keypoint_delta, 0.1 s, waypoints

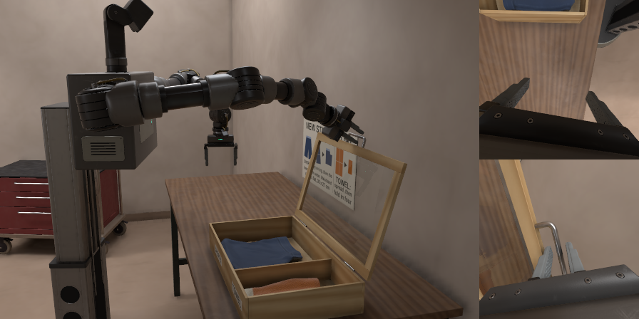R 397 242 1457, 77 52 37, 51 -85 13, 27. L -81 414 1816, 1 100 0, -100 1 -3, 110. Base. Camera 717, 0 22 98, 100 1 0

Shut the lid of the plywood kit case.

R500500500514477504487522497 L500500499500500500500501501 B500500500
